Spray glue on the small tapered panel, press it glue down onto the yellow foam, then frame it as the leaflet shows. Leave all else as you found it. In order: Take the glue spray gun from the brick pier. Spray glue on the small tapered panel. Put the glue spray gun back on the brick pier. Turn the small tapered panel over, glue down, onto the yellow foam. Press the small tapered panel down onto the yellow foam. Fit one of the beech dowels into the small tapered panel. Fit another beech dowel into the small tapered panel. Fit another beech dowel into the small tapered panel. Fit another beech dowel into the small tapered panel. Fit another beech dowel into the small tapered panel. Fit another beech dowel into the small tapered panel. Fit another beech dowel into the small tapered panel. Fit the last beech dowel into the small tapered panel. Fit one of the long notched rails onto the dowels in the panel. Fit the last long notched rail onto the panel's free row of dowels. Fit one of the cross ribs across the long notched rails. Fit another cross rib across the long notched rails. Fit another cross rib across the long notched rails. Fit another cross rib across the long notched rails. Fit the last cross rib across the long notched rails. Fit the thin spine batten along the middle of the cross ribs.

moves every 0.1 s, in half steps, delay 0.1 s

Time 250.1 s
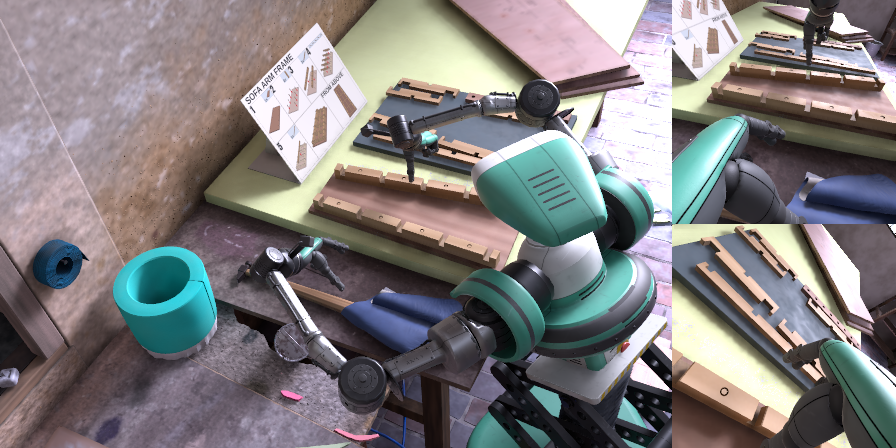C545 R520821619508600497542499591096t515489623i523601625m506604625r490540566l479539560e590768601 L465819528566575495495498400096t515510623i523398625m506396626r490460566l479461561e475806440

R579502565501502503500t500514501i500488500m500489500 Lt500485501i500512500m500511500
R586502570t500511500i500489500m500489500 Lt500487501i500510500m500511500
R584502569501502503500i500489500m500488500e588500528 Lt500488500i500511500m500512500
R584504569i500488500m500488500e588502522 Lt500487500i500511500m500512500
R583502567501502503500t500501498i500489500m500488500e585508519 Lt500489500i500511500m500512500
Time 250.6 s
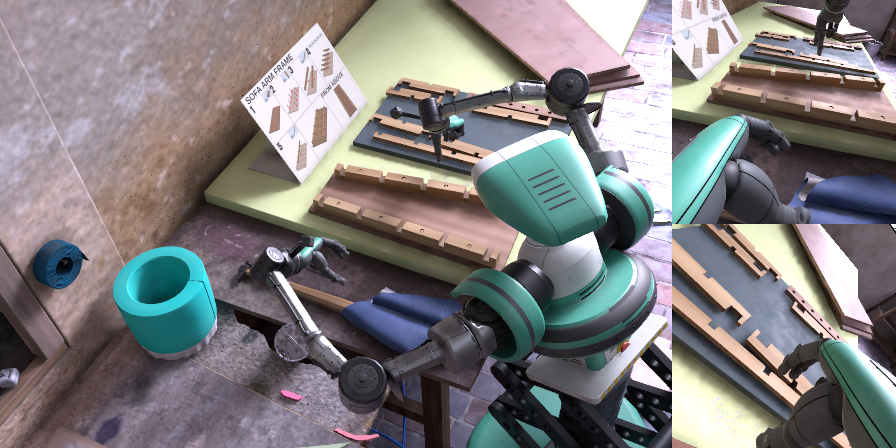C545 R541822637506600498543500590064t515504625i523582626m506585626r490540566l479539560e612768609 L465819528566575495495498400059t515490625i523418626m506415626r490460566l478461560e475806440

R585502567t500507500i500495500m500489500e581514515 Lt500489500i500511500m500512500
R585502567499502502500t500511500i500496500m500495500e578518512 Lt500491500i500512500m500512500
R583504567t500511500m500496500e575526511 Lt500491500i500506500m500511500
R582502568501502503500t500510500e575538511 Lt500496500i500505500m500506500
R584504569t500503499i500497499m500496499r500500499 Lt500496500m500504500
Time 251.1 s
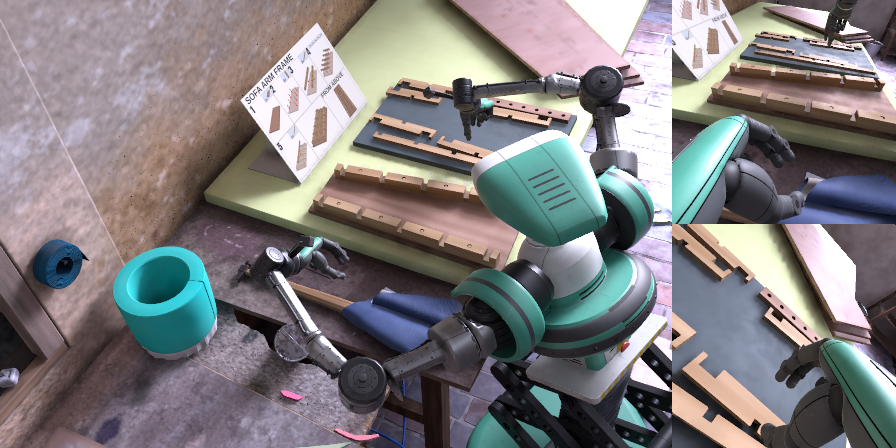C545 R563823654503600497545501590044t515516625i523575626m506575626r490540566l479539560e633775613 L465818528566575495495498400030t515476625i523431626m506432626r490460566l478461560e475806440

R584504569502502501500t500499500i501500500m500499500r500500499e566544504 Lt501495499i500505499m500503499
R585502567502502501500t500501500i500501500m500501500r501500500e561542500 Lt500499500i500501500m500501500
R585502567501502503500t500502500i500501500m500501500r500500501e554534495 Lt500499500
R583502567501502503500e551532492
R583508567501502503500e544538494
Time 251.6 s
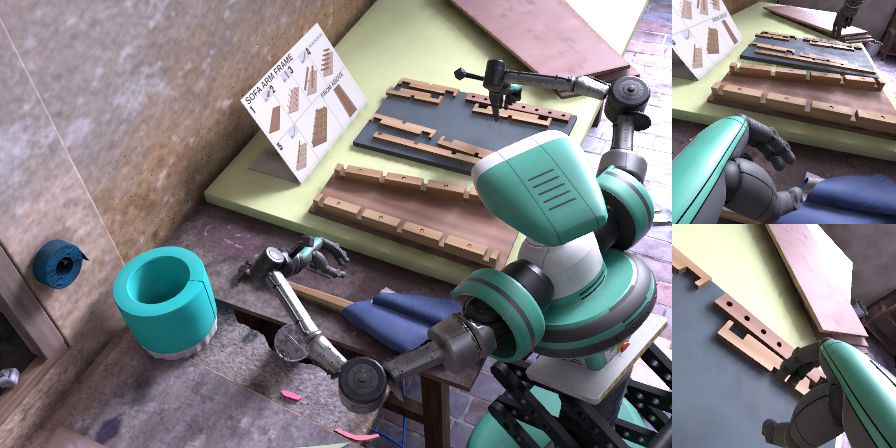C545 R585824672501600498546501589041t515518624i523574625m506574625r490540566l479539560e649785612 L465819528566575495495498400026t515474625i523433626m506433626r490460566l478461560e475806440

R583514567
R565532552502502501500
R540550531
R519546513
hold
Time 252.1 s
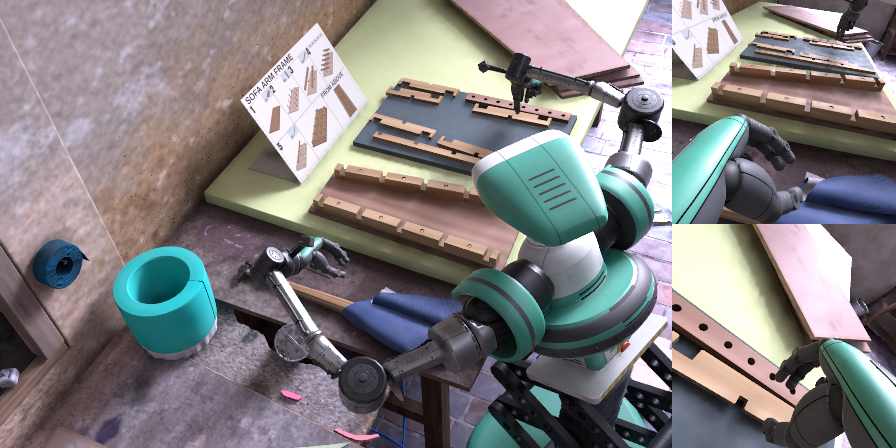C545 R599833683500600498547501588040t515519624i523574625m506574625r490540567l479539560e656792611 L465819528566575495495498400026t515474625i523433626m506433626r490460566l478461560e475806440

R500502500
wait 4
L500498500
hold
hold
R523500500508500496500 L501498498
R545502499515500493500
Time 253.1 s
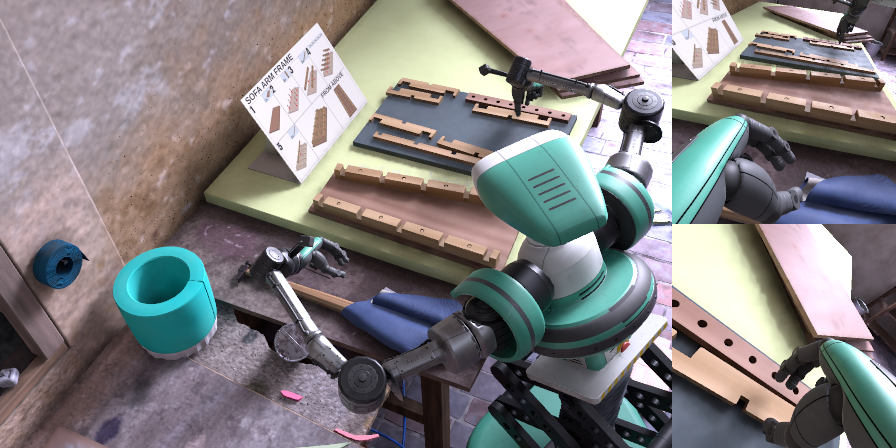C545 R600834684500600499547500588040t515519624i523574625m506574625r490540567l479539560e657793610 L465818528566575495495498400026t515474625i523433626m506433626r490460566l478461560e475805440

R556504496518500491500
R554504497518500491500
R554506497518500491500
R549506498518500491500
R532514498513500494500
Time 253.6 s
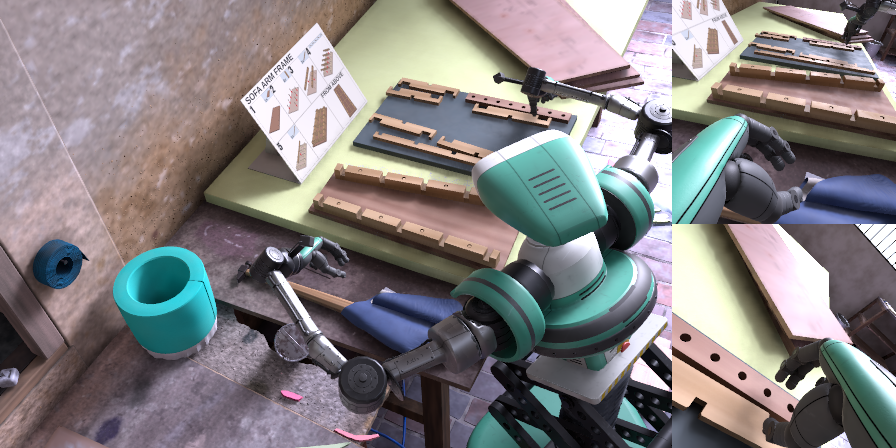C545 R614835684508598515546483587040t515519624i523574625m506574625r490540567l479539560e668800604 L465818528566575495495498400026t515474625i523433626m506433626r490460566l478461560e475805440

R513522498
R503522499
R501516498
R496510492
R493506485
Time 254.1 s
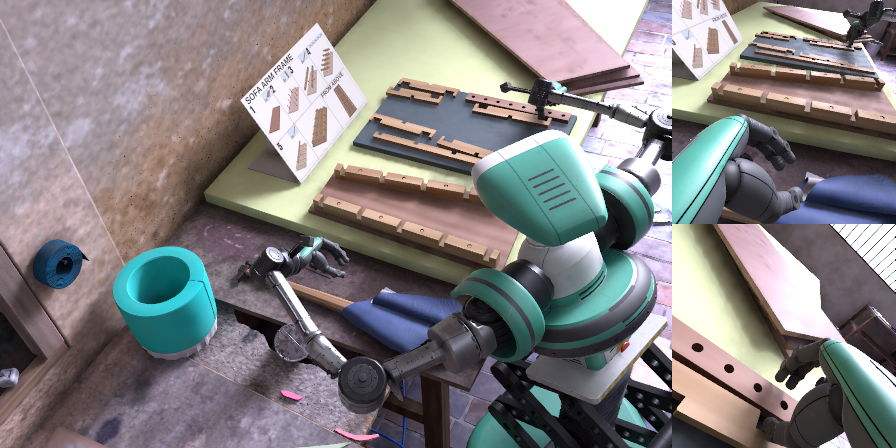C545 R617839683510598519546478586039t515520624i523574625m506574625r490540567l479539560e670802603 L465818528566575495495498400026t515474625i523433626m506433626r490460566l478461560e475805440

R489500482
R490498480
R490498480
R490498480
R489498482
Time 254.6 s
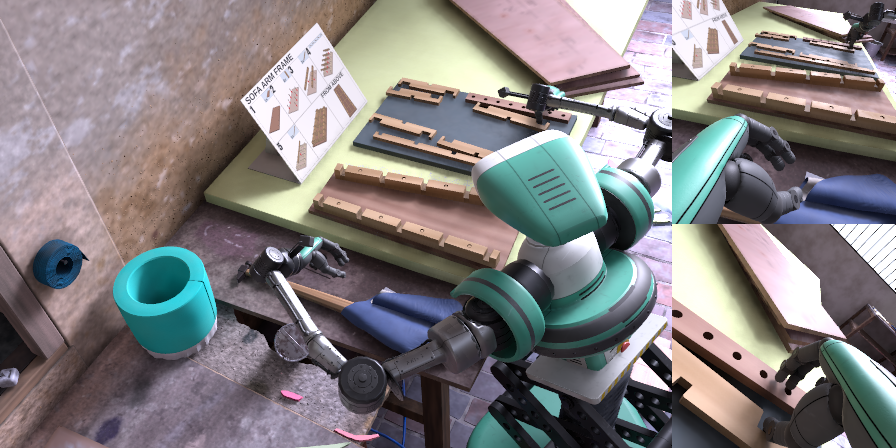C545 R614840678510598519546478586039t515520624i523574625m506574625r490540567l479539560e670802602 L465818528566575495495498400026t515474625i523433626m506433626r490460566l478461560e475805440

R491500482
R496500488
R499498496
R501490503
R502482505
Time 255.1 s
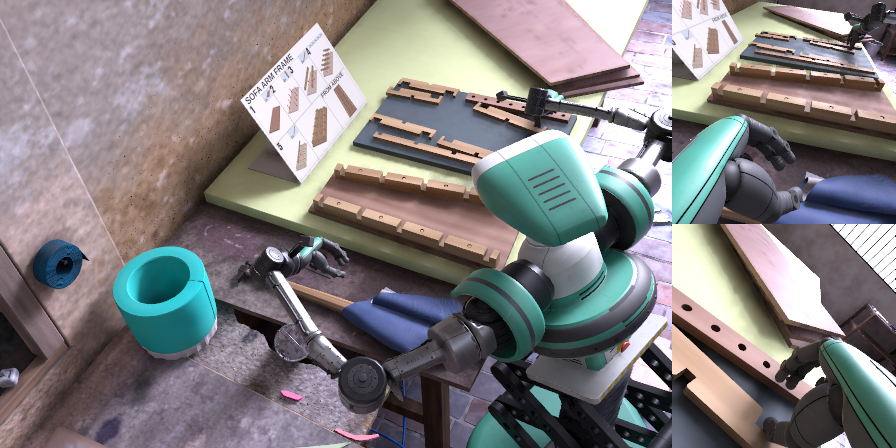C545 R613840676510598519546478586040t515519624i523574625m506574625r490540567l479539560e670802602 L465818528566575495495498400026t515474625i523433626m506433626r490460566l478461560e475805440

R502470505
R501464503
R500474500
R500490500
hold
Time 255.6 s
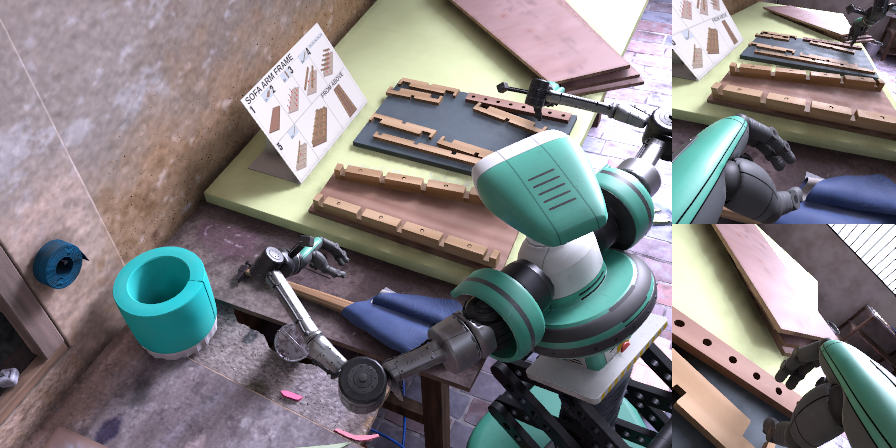C545 R613833676510598519546478586040t515519624i523574625m506574625r490540567l479539560e670801603 L465818528566575495495498400026t515474625i523433626m506433626r490460566l478461560e475805440

hold
R478506503492510506500
R456512506483518511500
R440514507481522512500
R442516508483522511500
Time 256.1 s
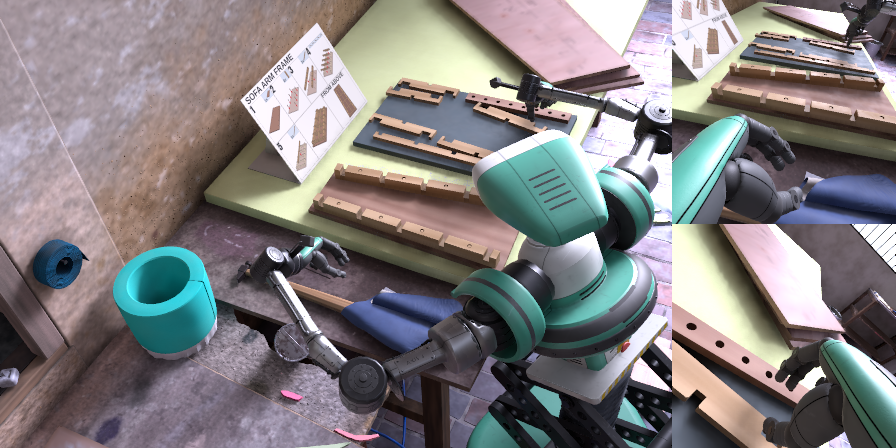C545 R605835677506599509556489582040t515519624i523574625m506574625r490540567l479539560e662797608 L465818528566575495495498400026t515474625i523433626m506433626r490460566l478461560e475805440

R447518507483520511500
R456522504486518510500
R474524502491512508500
R491526501497504503500e492496504
R502518501
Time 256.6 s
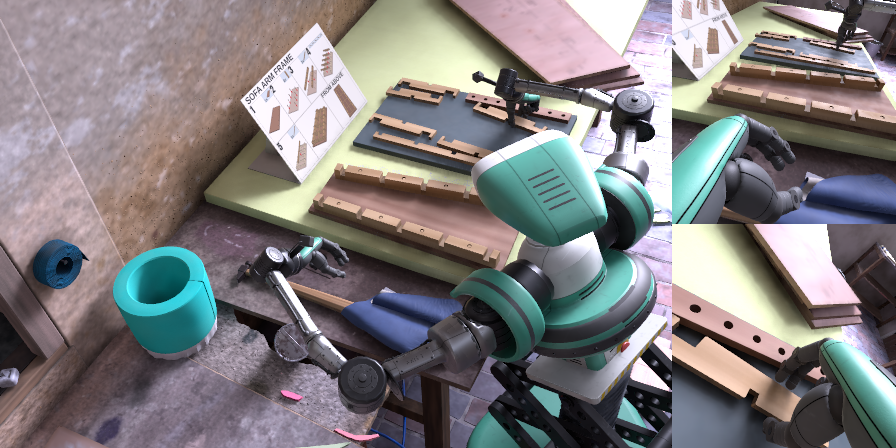C545 R596841678499600498566502575040t515519624i523574625m506574625r490540567l479539560e651793613 L465818528566575495495498400026t515474625i523433626m506433626r490460566l478461560e475805440

hold
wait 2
Rt500502500i500498500m500498500
Rt500505500i500496500m500495500
hold
Ri500496500m500495500
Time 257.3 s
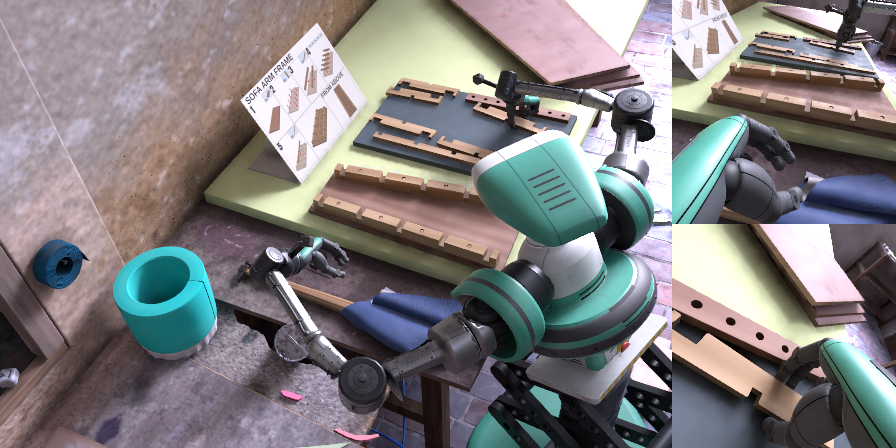C545 R596842678499600499566502575036t516521624i523572625m506571625r490540567l479539560e651793613 L465818528566575495495498400026t515474625i523433626m506433626r490460566l478461560e475805440

Rt499500500i500496500m501498500
Rt499501500i500501500m501500500
Rt500507499i500499500m500498499r500500499l500500499
Rt501514497i499496499m499495498r500500497l500500497
R500500500t501517496i499493498m499493497l501500497
R500490500m500493498r500500497
